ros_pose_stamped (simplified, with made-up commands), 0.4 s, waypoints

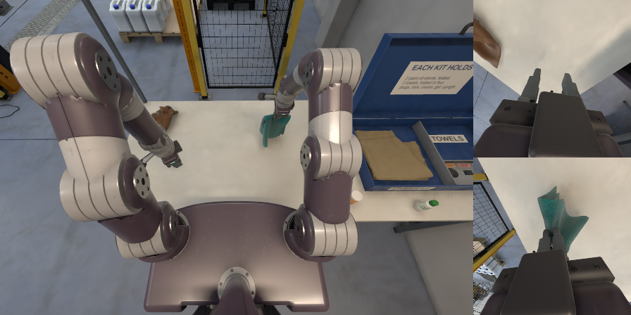R 575 -183 1000, 25 0 -97, -97 0 -25, 8. L 346 238 1015, 22 4 -98, -85 -49 -21, 45. Base. Head 0 62. Camera 7 0 1666, 47 0 -88, 0 -100 0
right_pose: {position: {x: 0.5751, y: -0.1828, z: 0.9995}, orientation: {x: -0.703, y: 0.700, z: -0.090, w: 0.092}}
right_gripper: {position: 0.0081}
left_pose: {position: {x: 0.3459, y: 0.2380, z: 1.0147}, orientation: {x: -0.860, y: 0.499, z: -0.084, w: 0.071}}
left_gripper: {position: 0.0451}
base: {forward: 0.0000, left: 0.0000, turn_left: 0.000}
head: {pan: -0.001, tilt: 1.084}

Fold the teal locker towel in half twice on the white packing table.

right_pose: {position: {x: 0.5751, y: -0.1828, z: 0.9997}, orientation: {x: -0.702, y: 0.701, z: -0.090, w: 0.092}}
right_gripper: {position: 0.0056}
left_pose: {position: {x: 0.3459, y: 0.2379, z: 1.0146}, orientation: {x: -0.860, y: 0.499, z: -0.084, w: 0.071}}
